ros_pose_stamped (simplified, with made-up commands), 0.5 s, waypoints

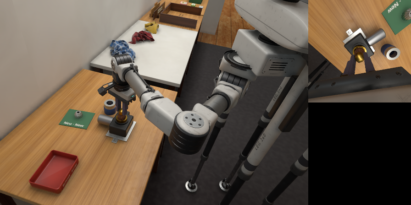R 658 -56 118, 0 0 -100, 71 -70 0, 24. Base. Camera 661 617 718, -16 -76 -63, -99 12 10
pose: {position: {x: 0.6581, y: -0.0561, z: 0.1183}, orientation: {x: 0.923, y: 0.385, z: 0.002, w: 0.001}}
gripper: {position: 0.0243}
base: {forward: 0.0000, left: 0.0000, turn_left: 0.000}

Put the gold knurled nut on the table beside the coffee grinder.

pose: {position: {x: 0.6580, y: -0.0568, z: 0.1212}, orientation: {x: 0.663, y: 0.749, z: 0.001, w: 0.004}}
gripper: {position: 0.0000}
